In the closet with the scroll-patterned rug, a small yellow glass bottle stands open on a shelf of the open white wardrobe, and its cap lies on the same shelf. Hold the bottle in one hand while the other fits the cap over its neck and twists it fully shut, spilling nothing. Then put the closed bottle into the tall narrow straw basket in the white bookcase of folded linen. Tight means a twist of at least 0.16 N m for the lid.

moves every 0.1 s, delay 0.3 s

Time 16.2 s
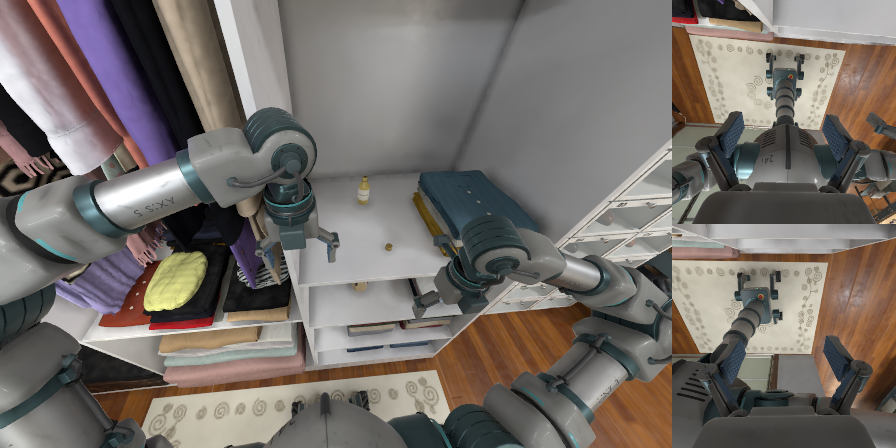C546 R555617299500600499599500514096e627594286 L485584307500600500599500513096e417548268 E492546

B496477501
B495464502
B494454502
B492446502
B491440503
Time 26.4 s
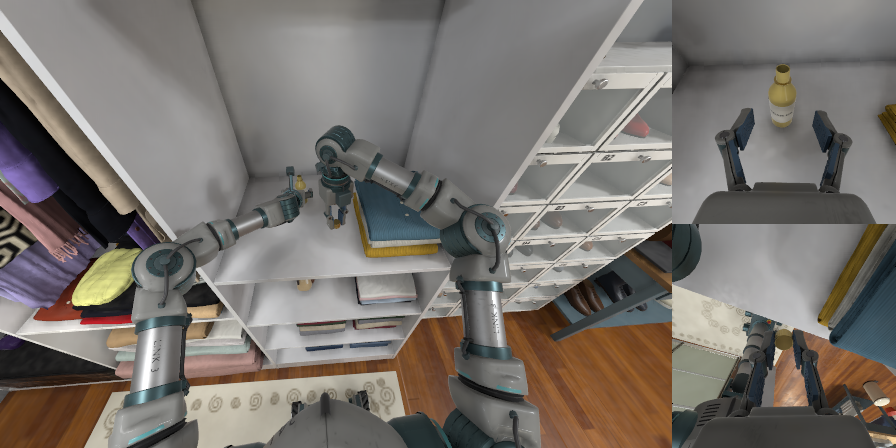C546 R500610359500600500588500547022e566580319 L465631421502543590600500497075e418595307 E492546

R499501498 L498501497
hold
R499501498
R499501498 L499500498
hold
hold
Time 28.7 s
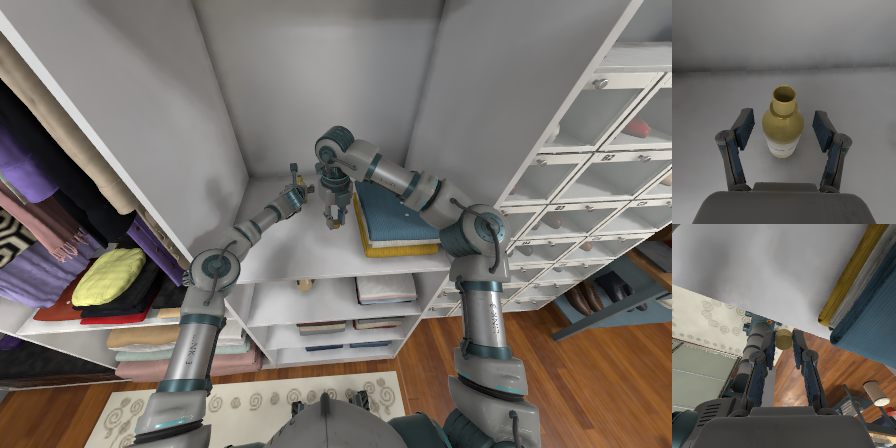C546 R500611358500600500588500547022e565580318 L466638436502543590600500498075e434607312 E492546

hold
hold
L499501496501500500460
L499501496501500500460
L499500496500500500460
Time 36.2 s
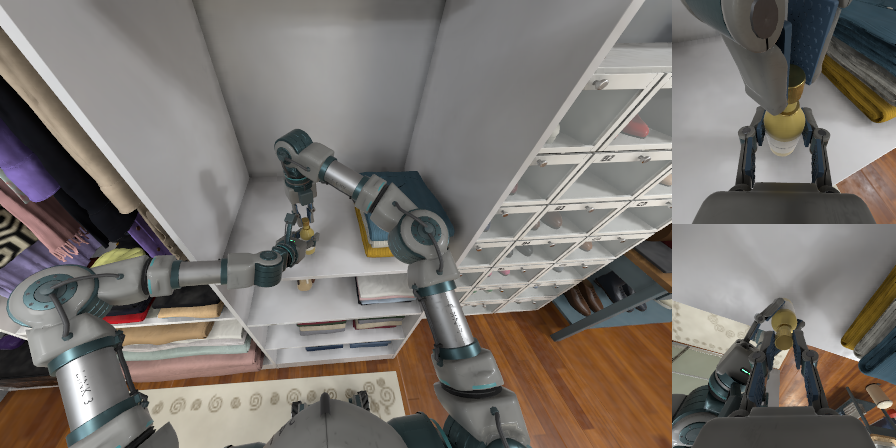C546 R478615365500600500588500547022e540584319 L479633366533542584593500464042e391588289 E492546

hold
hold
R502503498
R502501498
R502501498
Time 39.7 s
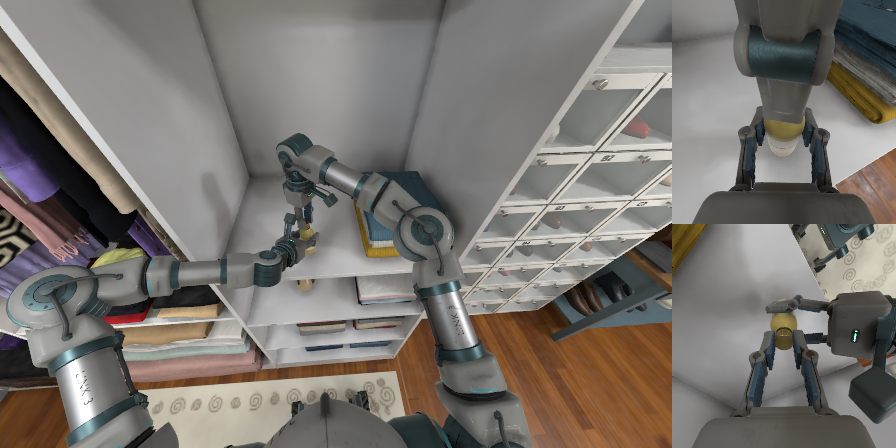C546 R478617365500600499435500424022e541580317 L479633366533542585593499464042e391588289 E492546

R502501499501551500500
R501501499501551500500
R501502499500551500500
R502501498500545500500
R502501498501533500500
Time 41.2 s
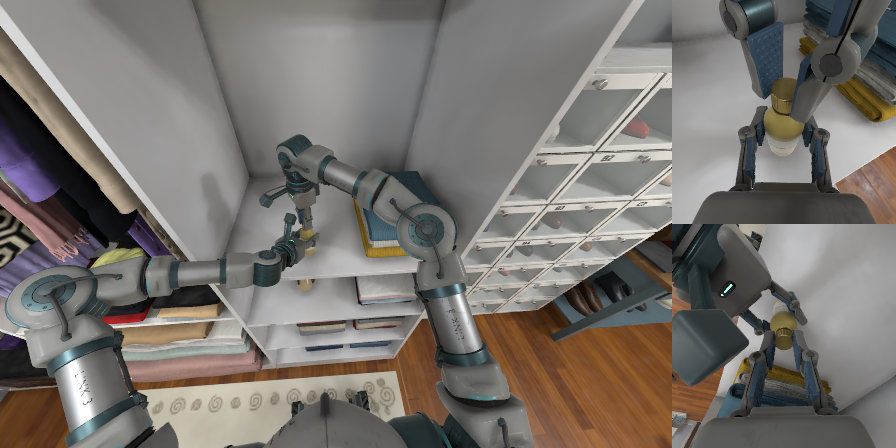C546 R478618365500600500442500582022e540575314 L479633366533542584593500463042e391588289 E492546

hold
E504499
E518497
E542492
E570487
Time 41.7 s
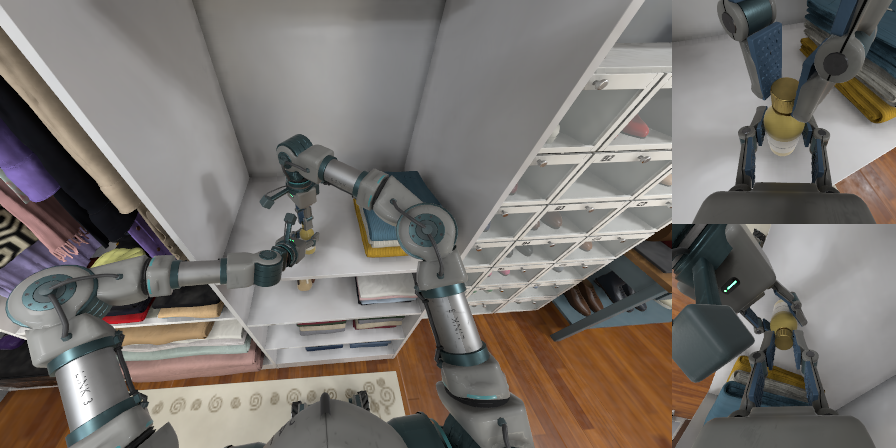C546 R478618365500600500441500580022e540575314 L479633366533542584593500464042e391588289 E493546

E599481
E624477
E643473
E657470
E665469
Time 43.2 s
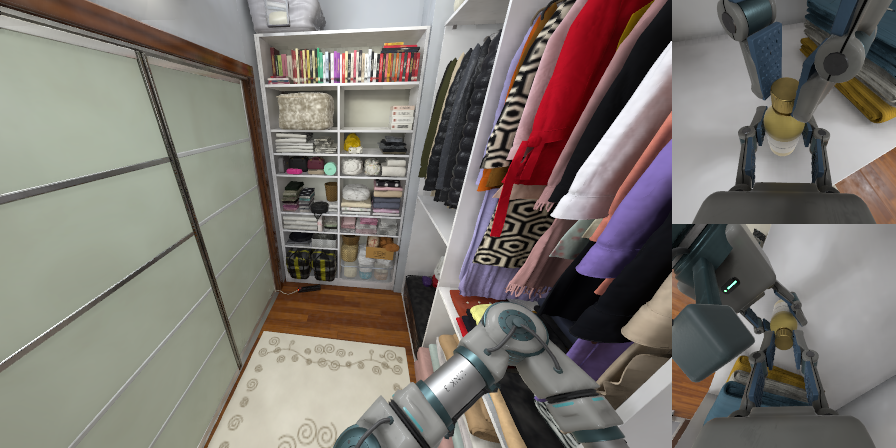C526 R638625216500600500592500539022e574583167 L639640215574542448443500418042e584596318 E596526

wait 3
E498500
E485502
E462506
E432511
E403516
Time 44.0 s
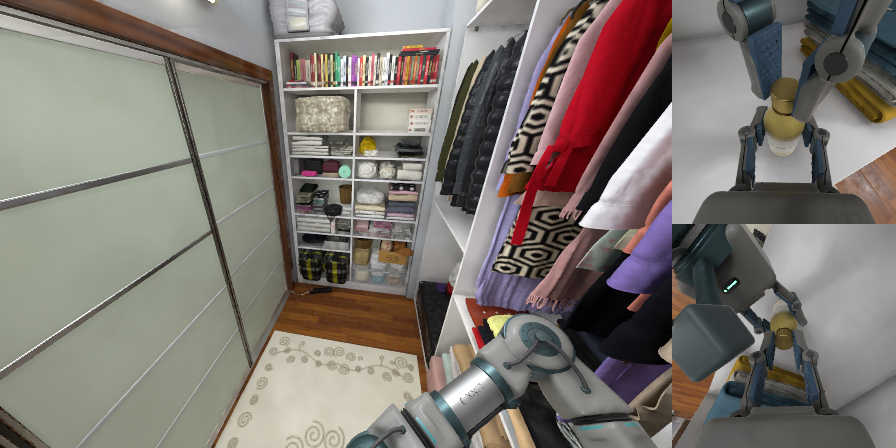C526 R638626215500600500592500539022e574583167 L639640214574542448442500418042e585596318 E597526

E376520
E356523
E343525
E338525
E340525
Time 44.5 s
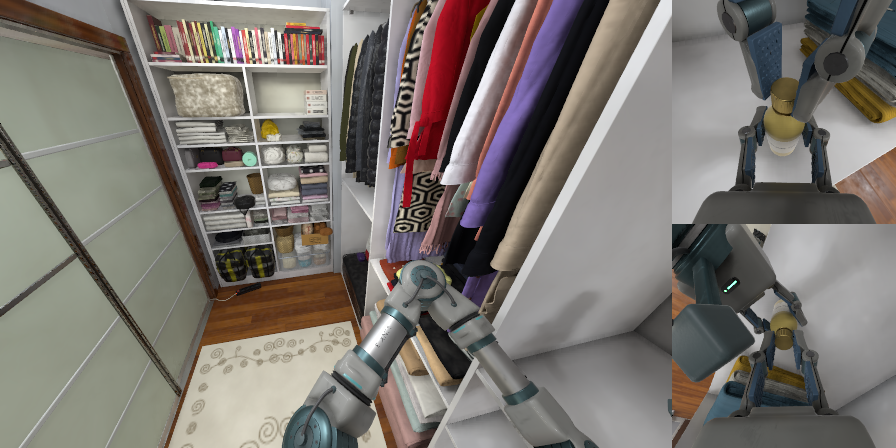C531 R624623287500600500560500580022e594581213 L626638286590542493492500400042e527594348 E566531

E349524
E365522
E388518
E417513
E450508
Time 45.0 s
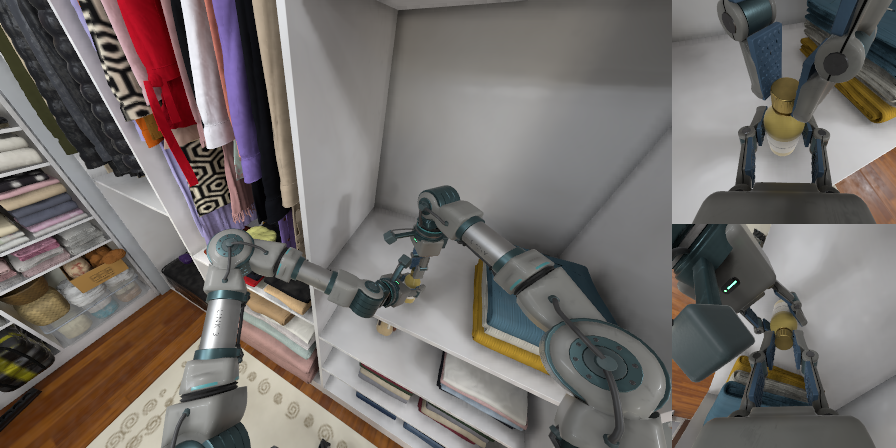C539 R536620361500600500479500598022e572578289 L538635361565542563570500428042e426591328 E517539

hold
hold
hold
hold
hold
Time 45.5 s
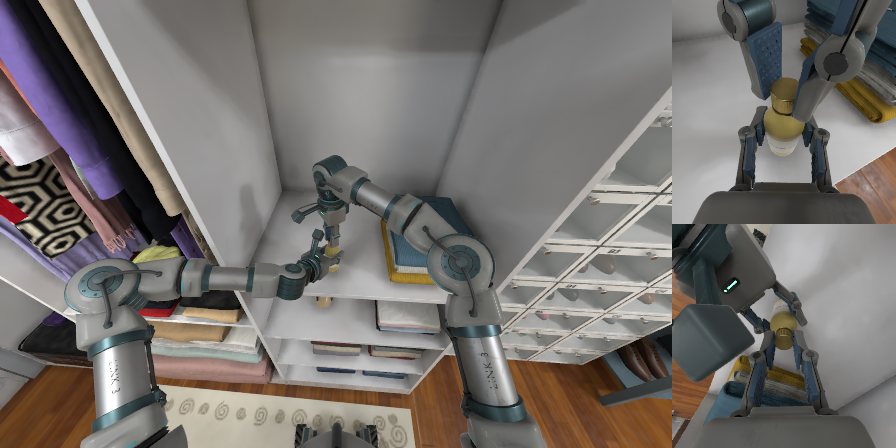C542 R496619366500600500452500587022e551577307 L497634367544542579588500452042e400590302 E500541

hold
R502501498500499500518
hold
hold
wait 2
R501501498500496500500
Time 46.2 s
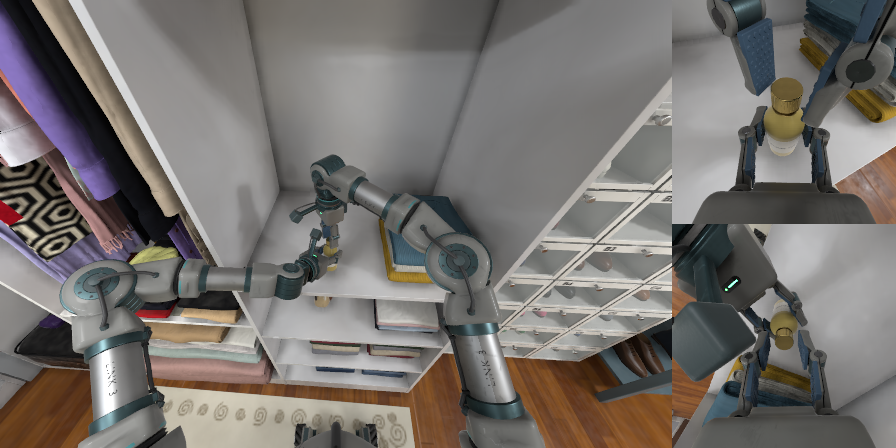C542 R496619366500600500451500587040e551577308 L497634367544542579587499451042e400590302 E500541

R501501498500490500500
R501500497500480500500
R502500497501470500500
R502501498501465500500
R502501498500463499500
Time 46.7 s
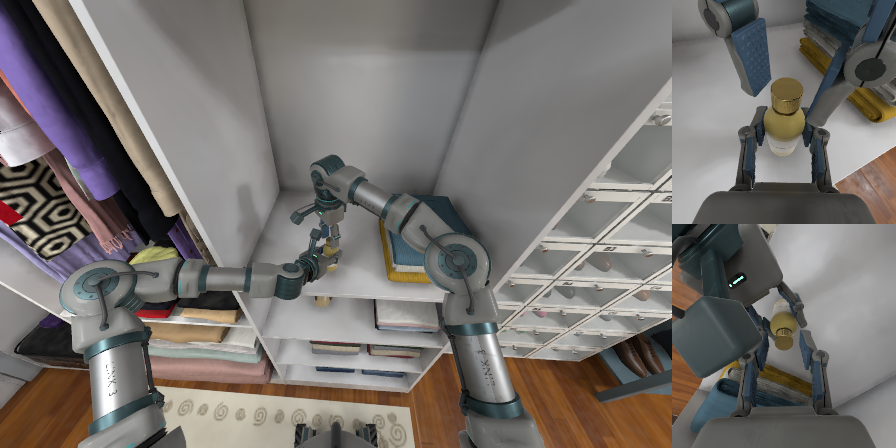C542 R496619366500600499437500578040e551577308 L497634367544542579587499451042e400590302 E500541

R502501498500463499500
R501501498500463500500
R501501498500462500500
R502501498500462500500
R502501498500463500500
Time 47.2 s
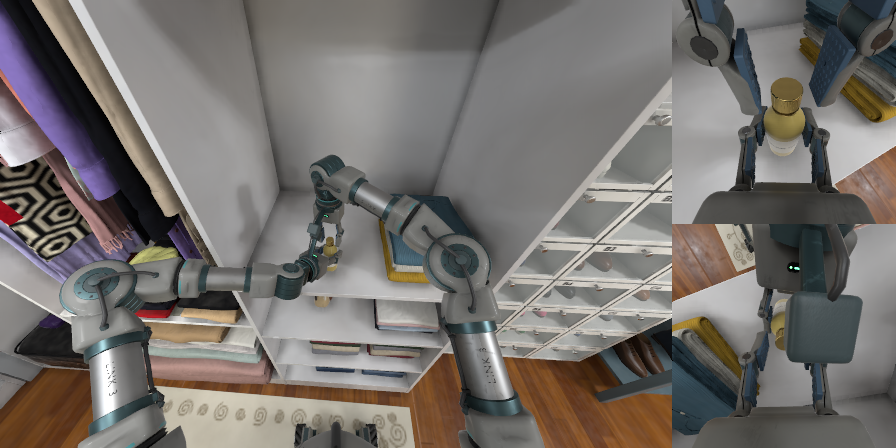C542 R496619366500600500402500518040e552580309 L497634367544543579587499451042e400590302 E500541

R502501498500462500500
R502500498500462500500
R502500498500463500500
R502501498500463499500
R501501498500462499500
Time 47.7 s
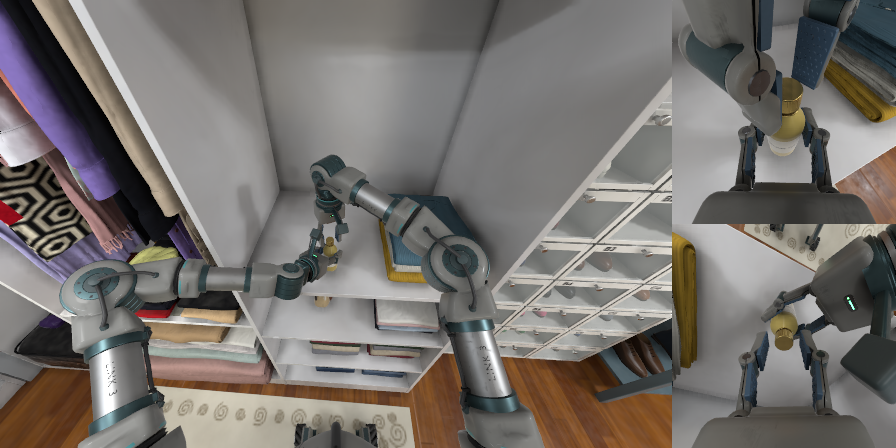C542 R496619366500600500415500448040e553582311 L497634367544543579587499451042e400590302 E500541

R501501498500462500500
R501501498500463500500
R502501498500462500500e496501500
R501501498500462500500
R501500498501463500500
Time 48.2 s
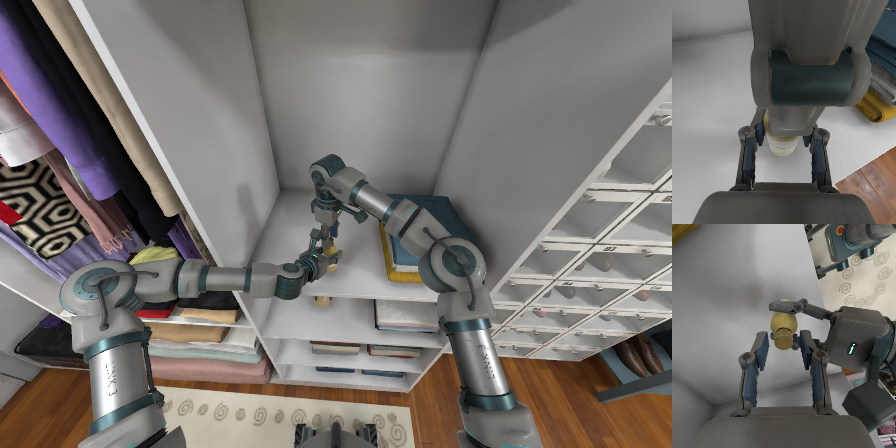C542 R496619366500600500470500405040e553584312 L497634367544542579587499451042e400590302 E500541

R501501498501462499500
R502501498501462498500
R501501497502463497500
R501501497506465494500
R501502497510466490500
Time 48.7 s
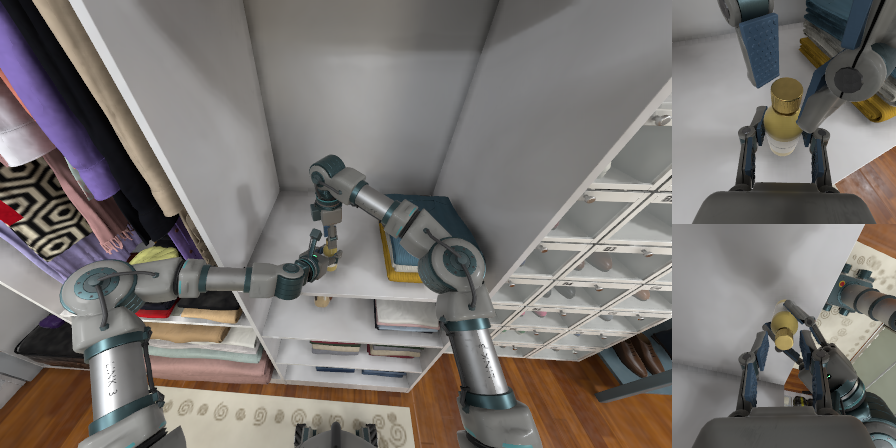C542 R496619366501600501542500409040e553585312 L497634367544543579587499451042e400590302 E500541

R501501497513466489500
R501501497515467490500
R502502497517468492500
R502501498518468494500
R503501498518467496500
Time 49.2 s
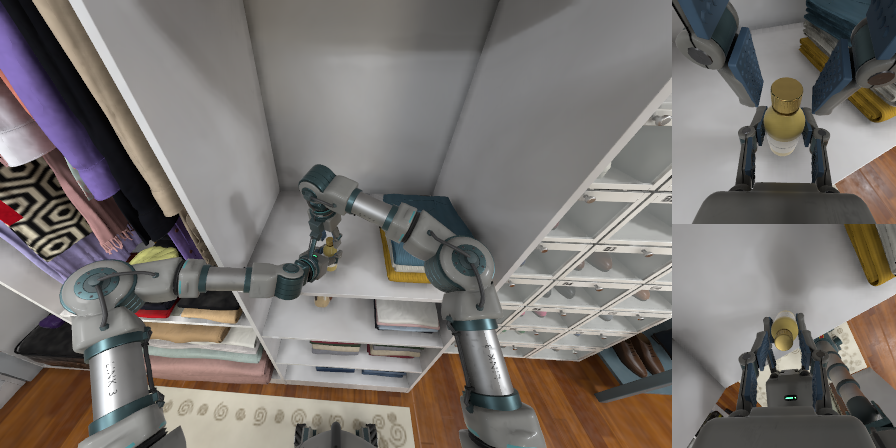C542 R496620365510596525589502455040e558583311 L497634367544542579587499451042e400590302 E500541

R503502498519467498500
R503502498519467501500e543508495
R502502498518467504500
R502502499517467507500
R502502499517467509500
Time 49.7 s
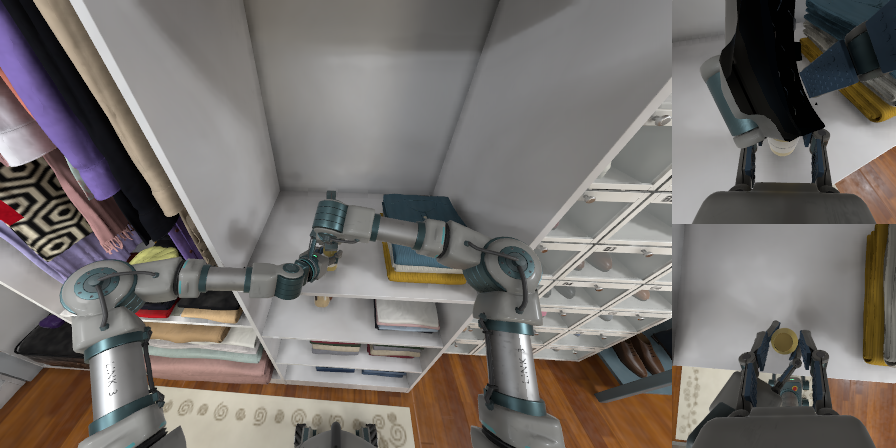C542 R496620365489580559598501517040e579583309 L497634367544542579587499451042e400590302 E500541

R503502500515468510500
R502502500514469511500
R502501500511475510500
R502501500507484507500
R500501500503492504500
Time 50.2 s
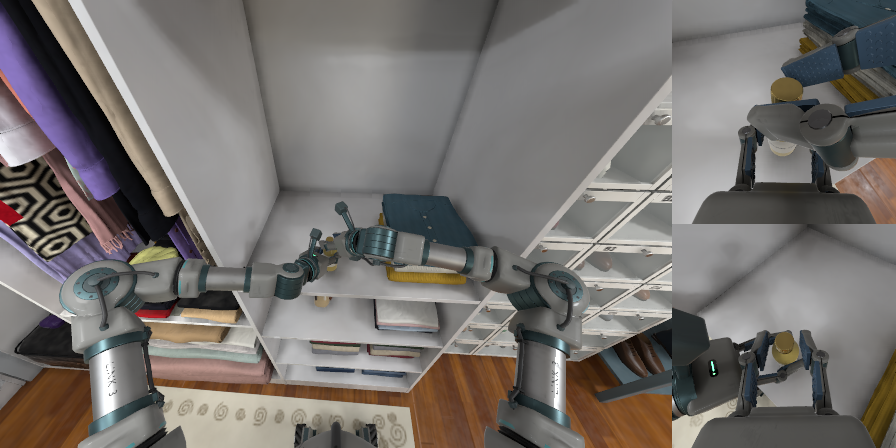C542 R496621365440555558570500572040e603599305 L497634367544543579587500451042e399590302 E500541

hold
hold
hold
hold
hold
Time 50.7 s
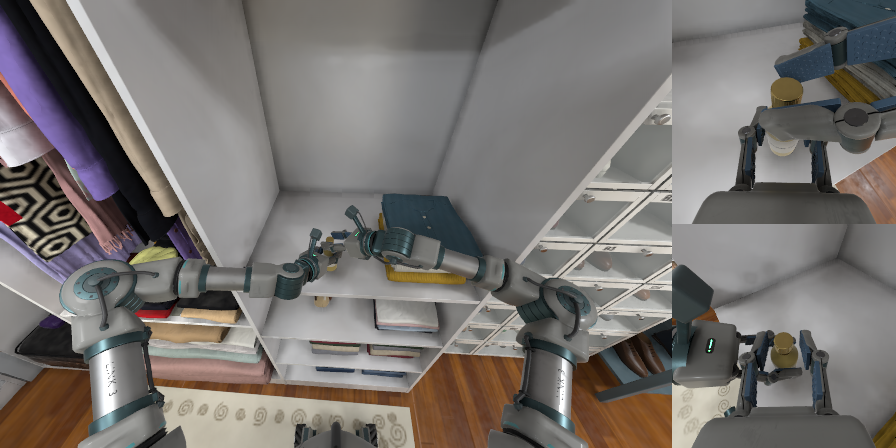C542 R497621365428547551558500582040e607605303 L497634367544543579587500451042e399590302 E500541

hold
R498500498
R497500499e497495501
R497501499
hold
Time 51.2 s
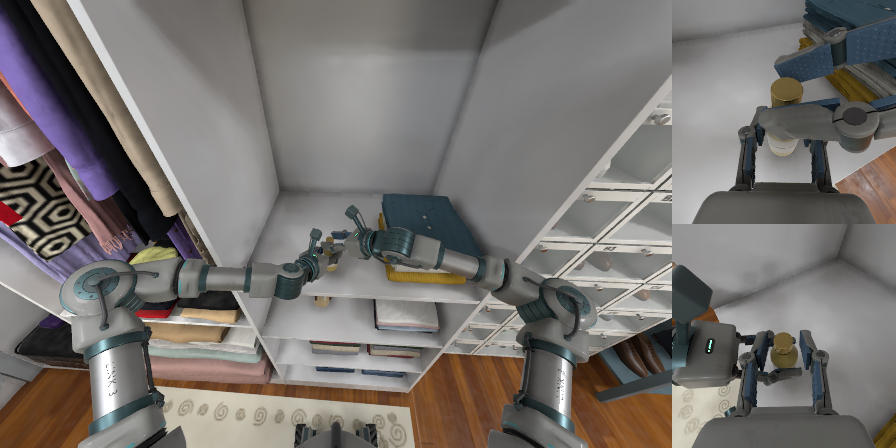C542 R496621365428547551558500582040e607605304 L497634367544543579587500451042e399590302 E500541

hold
hold
R499500498500500500460
hold
hold
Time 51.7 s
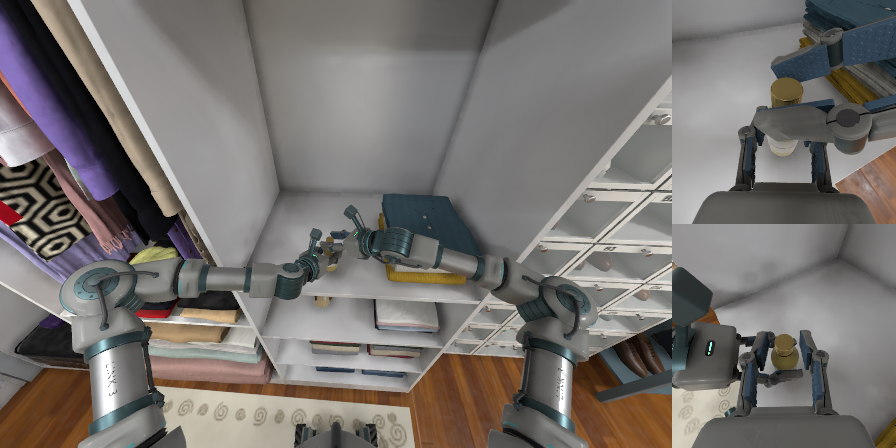C542 R496621366428547551558500582040e607604304 L497634367544543579587500451042e399590302 E500541

hold
hold
hold
hold
hold
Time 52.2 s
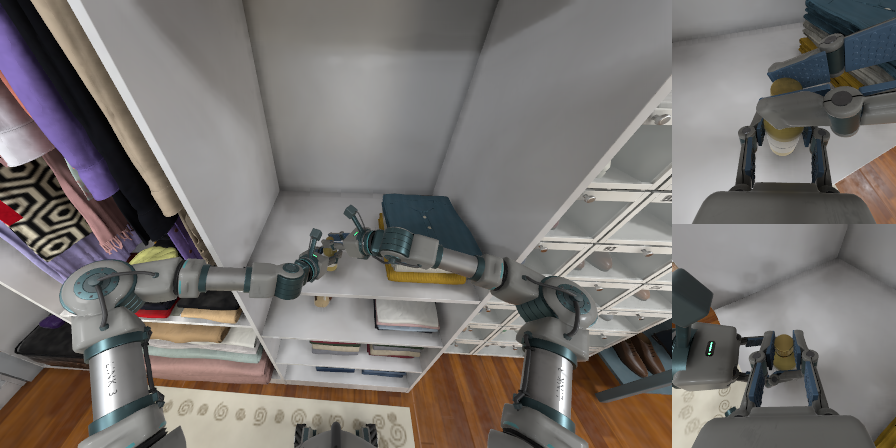C542 R496621366428547551558500582022e607604304 L497634367544543579587500451042e399590302 E500541

L500501499500500500535
hold
hold
hold
R500500498
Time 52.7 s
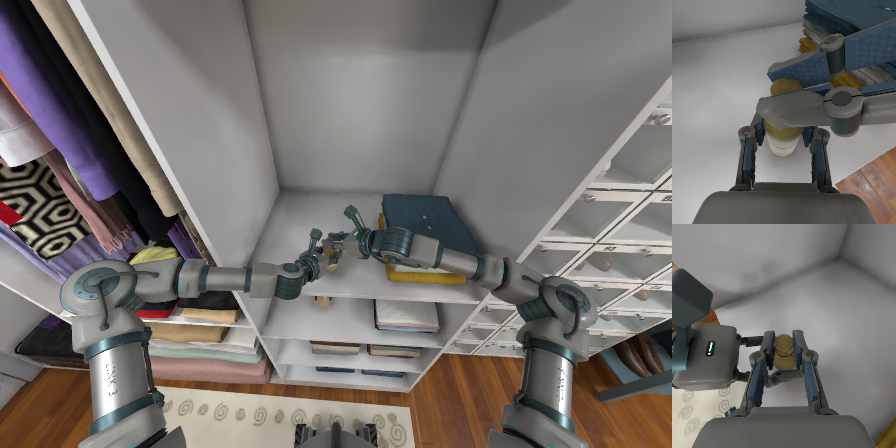C542 R496621366428547551558500582022e607604304 L497634367544542579587500451051e399590302 E500541

hold
L498501496
L496501492499500501500
L492501485498500502500
L487502477496499502500
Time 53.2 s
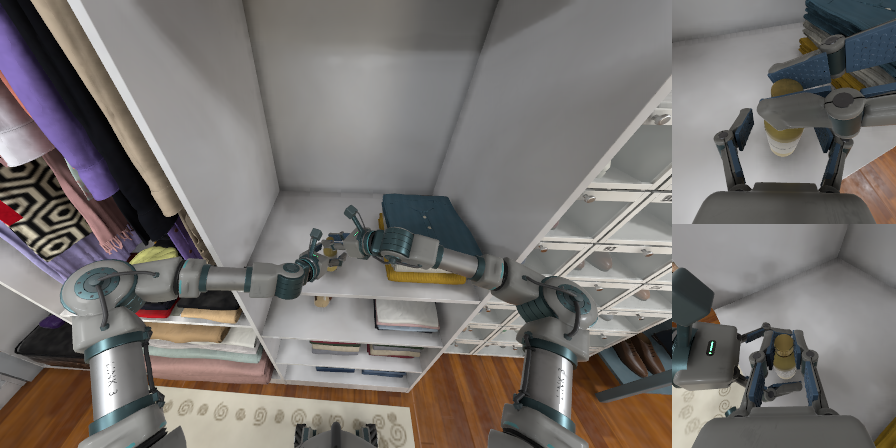C542 R496621366428547551558500582022e607604303 L497634367544543579587500451077e399590302 E500541

L480503471493498504500
L472504466488496506500
L465505464484492507500e488474473
L459507463480488509500
L458511466479484508500
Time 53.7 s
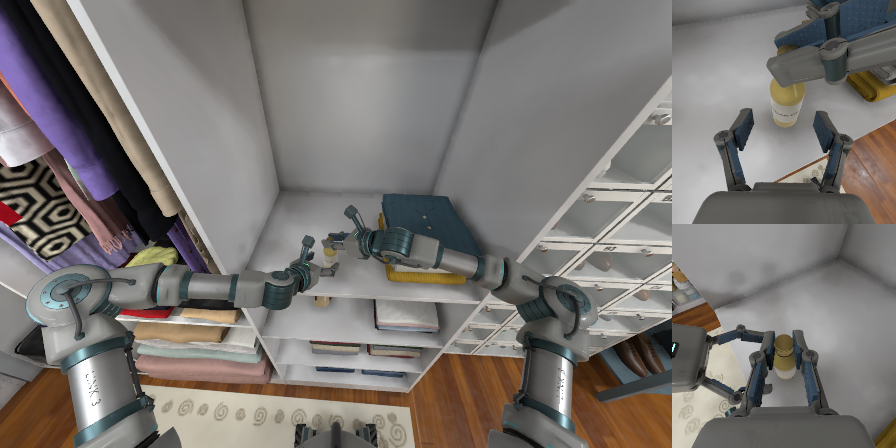C542 R496621366428547551558500582022e607604303 L488635354539554575589500454077e392584294 E500541

L459516472481480506500
L461520479484477504500
L464522483486475503500e501496497
L471519487489478502500e503496499
L480514491493485502500
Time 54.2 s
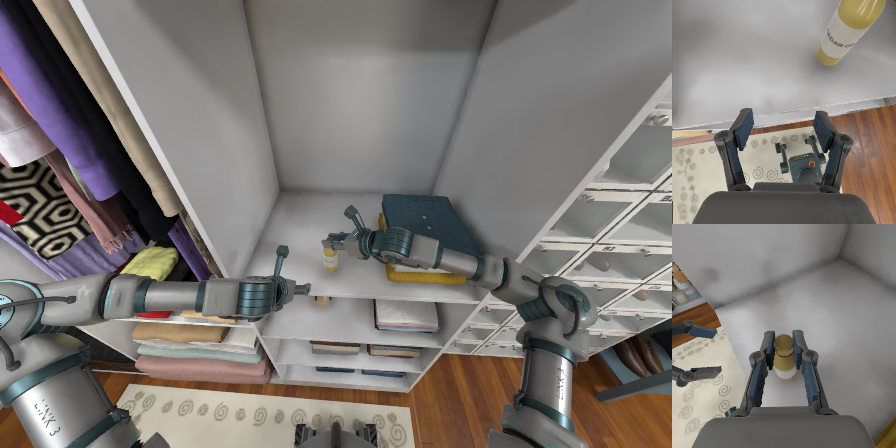C542 R496621366428547551558500582022e607604304 L468641339513578561598499480077e387577284 E500541

L489508495496491501500
L495504497
hold
hold
hold
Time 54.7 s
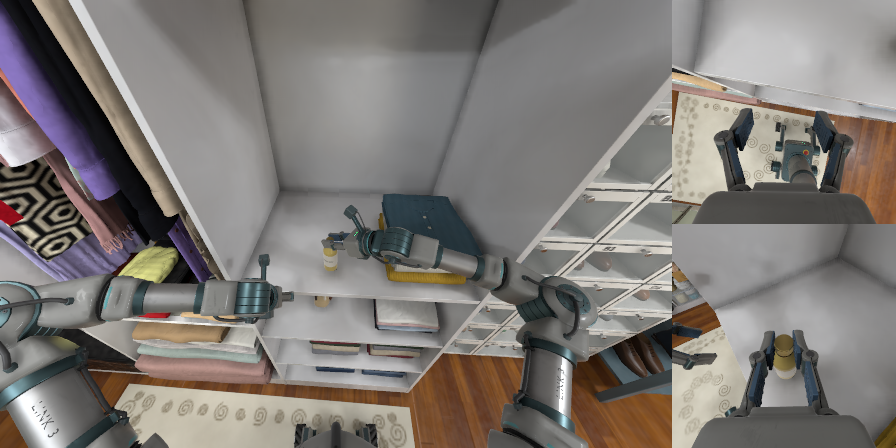C542 R496621366428547551558500582022e607604304 L456648335496587550600500509077e387577283 E500541

R499500493
R497500487
R495500479
R494500472500500499500
R494500470497501497500
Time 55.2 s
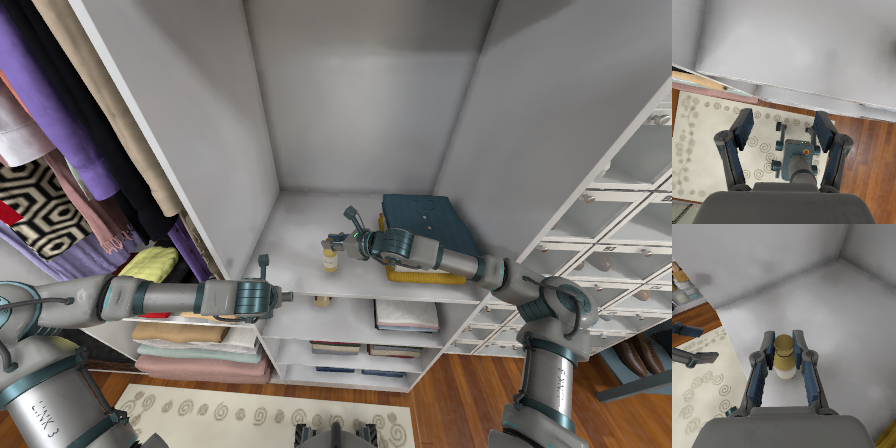C542 R495621363428547551558500582022e607604303 L456648335495587550600500509077e387577283 E500541

R494500472495503494500
R494501476492505491500
R495502479490506489500
R496502480489506487500
R497501480489507487500
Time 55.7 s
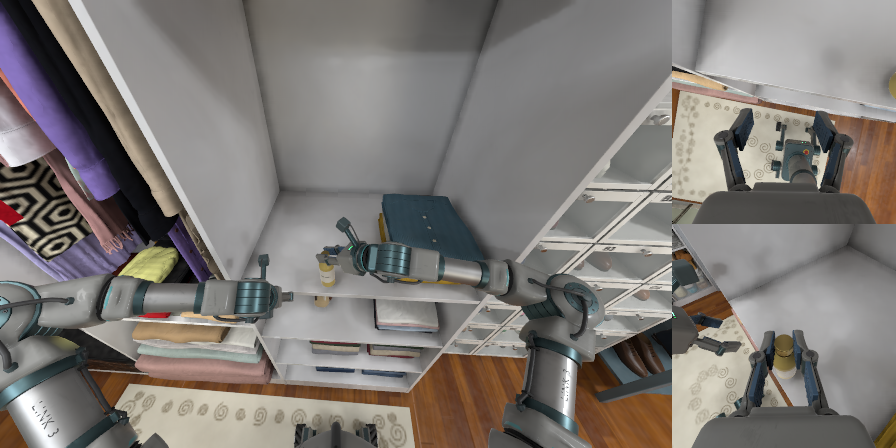C542 R492621350435557550561501579022e605598303 L456648335495587550600500509077e387577283 E500541

R497501480489507488500
R497501482490506489500
R498500486493504491500
R499500491496503494500
R500501494
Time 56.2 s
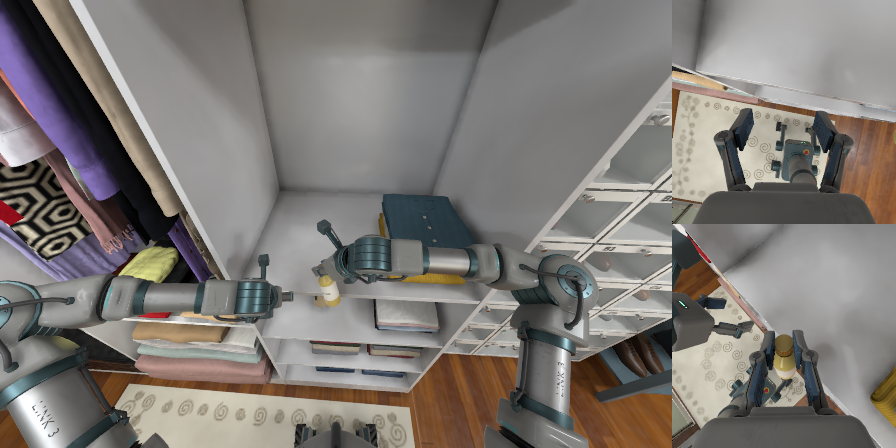C542 R491622339456579543571501571022e593586305 L456648335495587550600500509077e387577283 E500541

Re498497499
R502500499500500500500
hold
hold
hold
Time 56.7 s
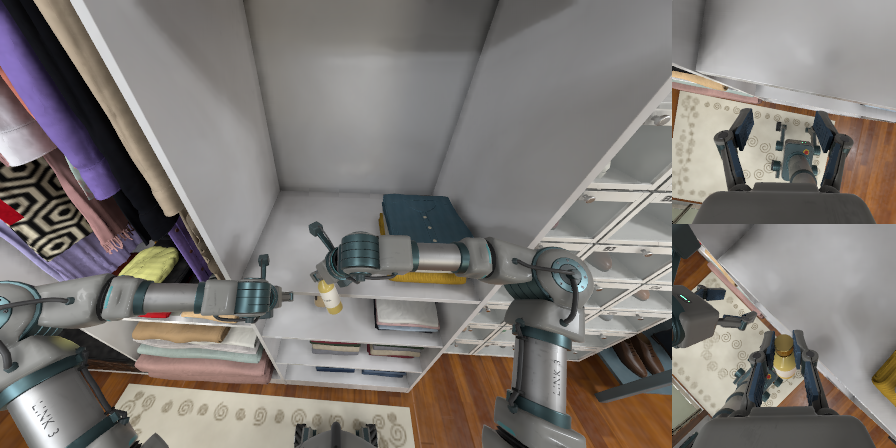C542 R490622337462583541573500569022e590582305 L456648335496587550600500509077e387577283 E500541

hold
B497504504
B492512511
B487521519
R492499495500500499500 B482528526
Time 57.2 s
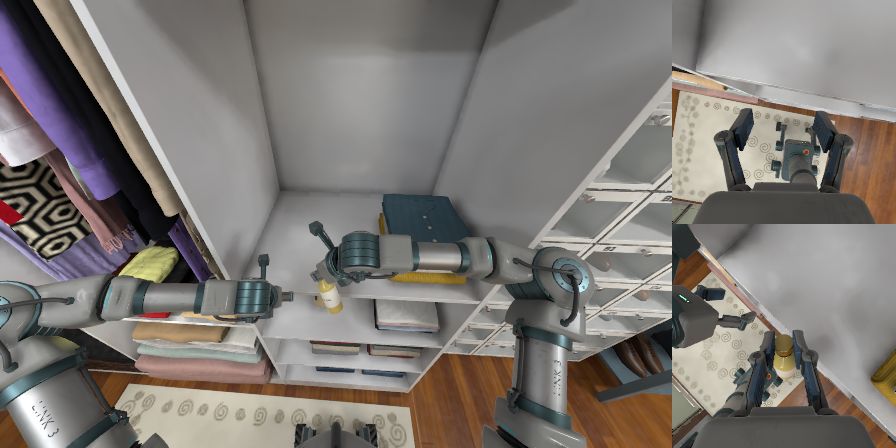C542 R490622337461583541573500569022e589582304 L456648335495587550600500509077e386577282 E500541

R489500496 B477535533
B473542539
B469547544
B465550549
B463552552
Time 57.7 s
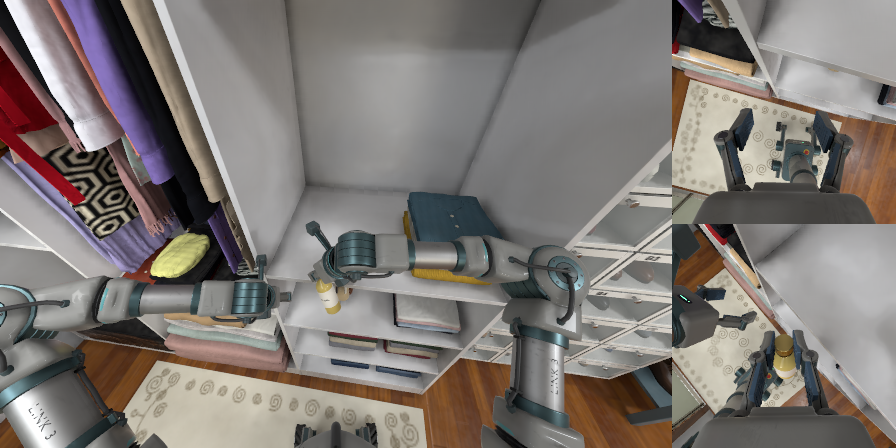C542 R488622337461583541573500569022e585582305 L453648334495587550600500509077e382578282 E500541

B462553553
B461554553
B462554553
B464552551
B466549548
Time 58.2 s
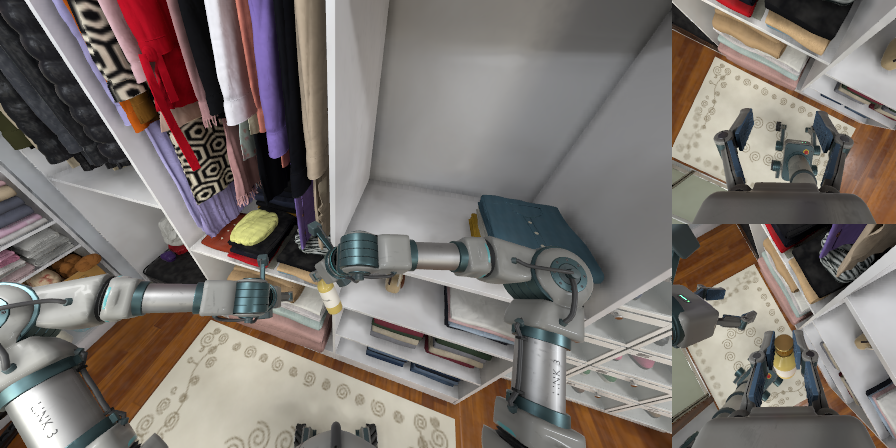C542 R490622337462583541573500569022e591582305 L456648335496587550600500509077e387577283 E500541

B468545544
B472540539
B477534533
B483527526
B488519518
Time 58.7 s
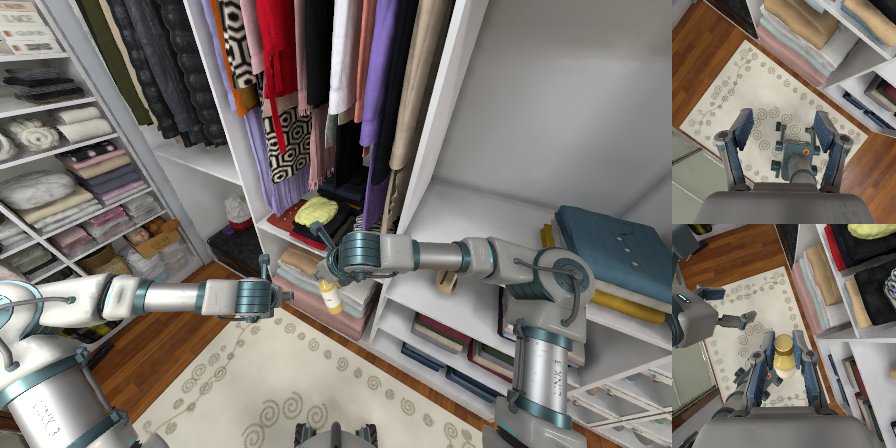C542 R492622338462583541573499569022e594583305 L458648335496587550600499509077e390577284 E500541

B493510510
B498504504
B503503501
B506507500
B509512500
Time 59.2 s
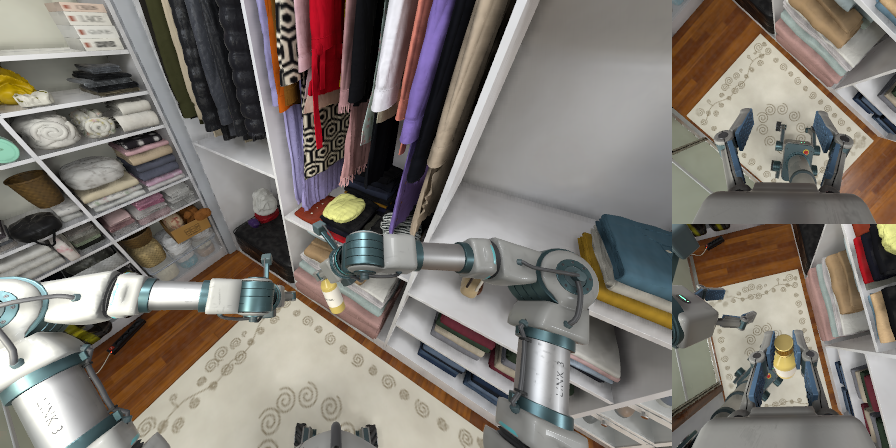C542 R493622338462583541573500569022e596583305 L459648335496587550600500509077e392576285 E500541

B513517501
B516522502
B519525502
B522528502
B525532503
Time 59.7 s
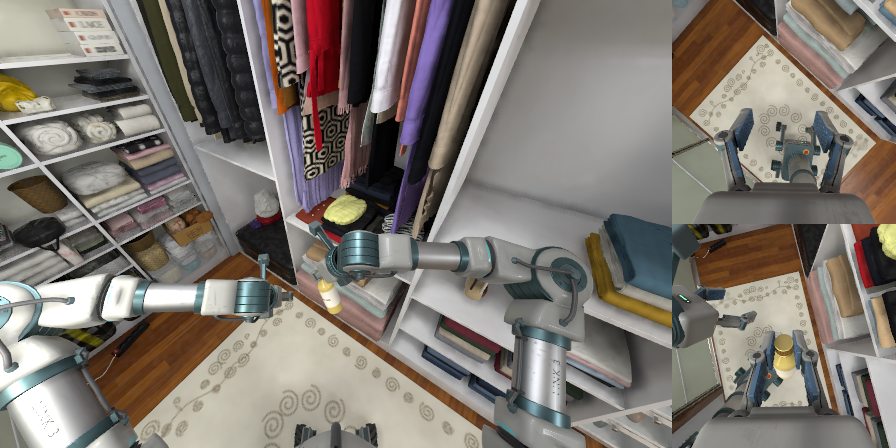C542 R489621338461583541573500569022e587582306 L455648335495587550600501509077e384577284 E500541

B527535503
B529538503
B532541503
B535545504
B537548504
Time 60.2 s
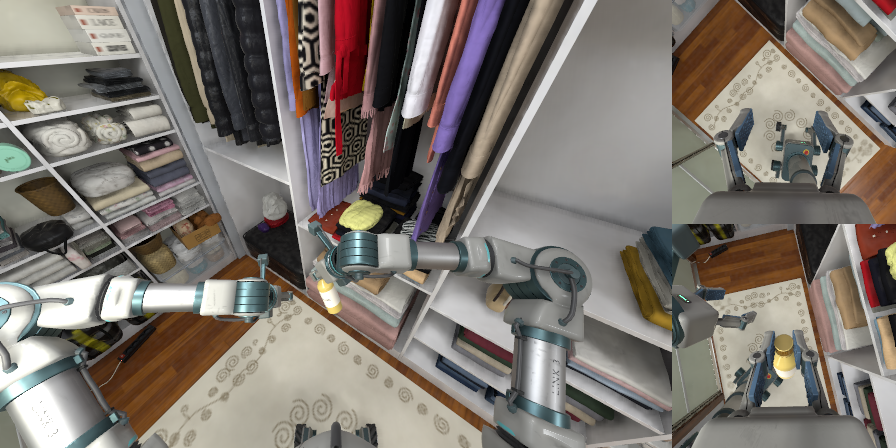C542 R490622338462583541573500569022e589582305 L456648335495587550600500509077e386577283 E500541

B538550504
B540553505
B541555505
B542556505
B543556505
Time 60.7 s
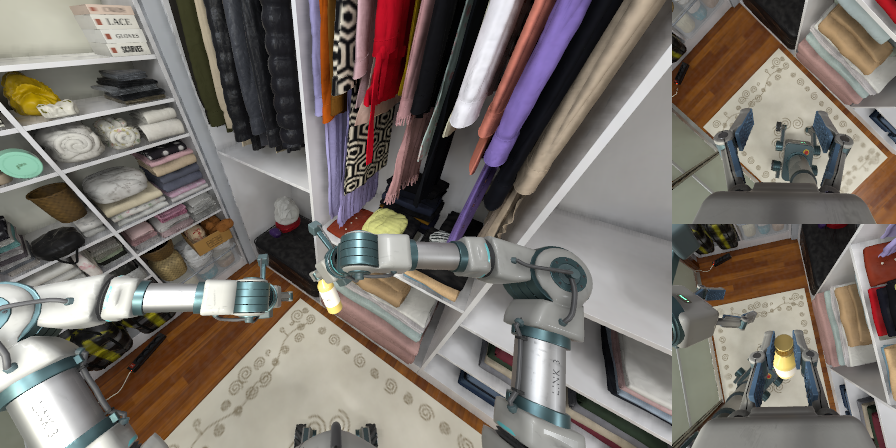C542 R489622338461583541573500569022e588582305 L455648335495587550600500509077e385577283 E500541

B544557505
B544558505
B543558505
B544558505
B543557505
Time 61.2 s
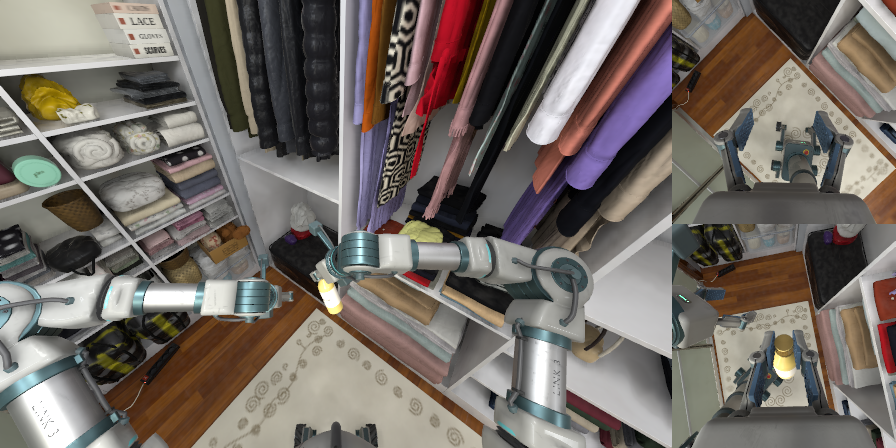C542 R490622337462583541573500569022e593582302 L456648335496587550600500509077e390577281 E500541

B543556505
B542555505
B541554505
B540553504
B538549504
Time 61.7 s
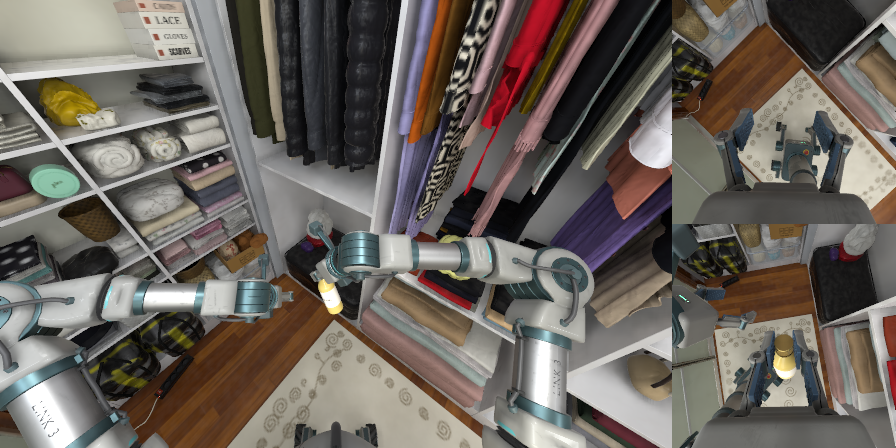C542 R490622337462583541573500569022e591582305 L456648335496587550600500509077e387577283 E500541

B535547504
B534545504
B532541503
B529538503
B526535503
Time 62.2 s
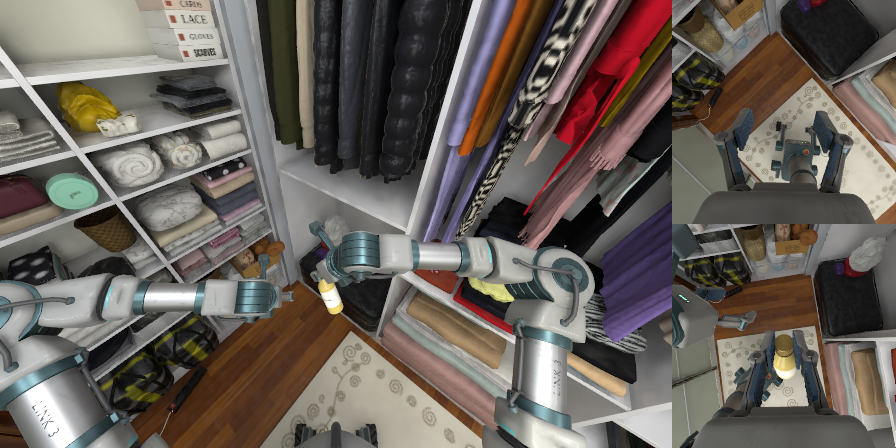C542 R491622337462583541573500569022e594582303 L457648335496587550600500509077e390577281 E500541

B524531503
B521527503
B518523502
B515519501
B512516501
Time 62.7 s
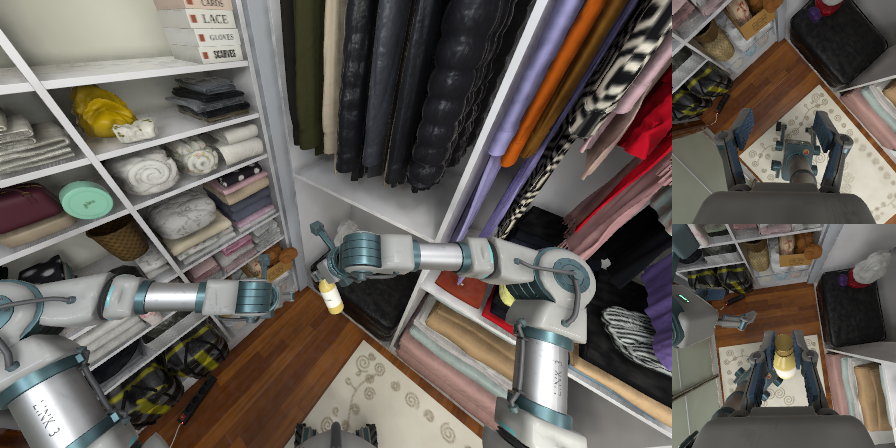C542 R491622337462583541573500569022e592583304 L457648335496587550600500509077e389577283 E500541

B508511501
B504506501
B502502502
B507502511
B517505526
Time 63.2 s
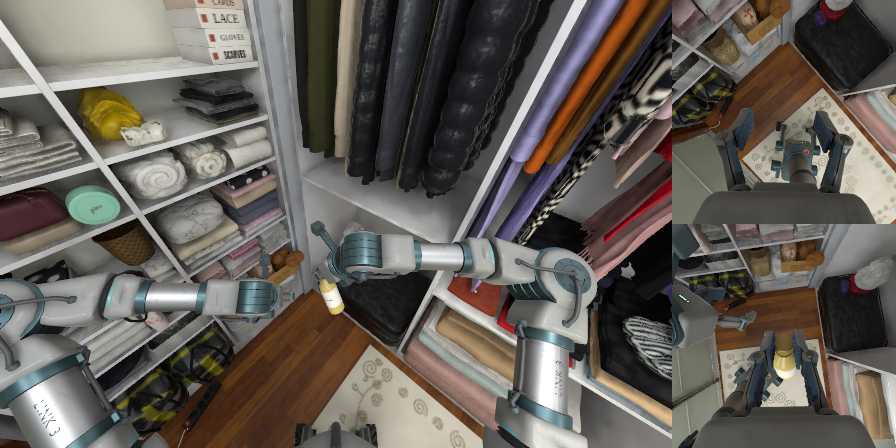C542 R492622337462583541573500569022e594582304 L458648334496587550600500509077e391576283 E500541

B528509542
B536513555
B542516562
B544518564
B541517560
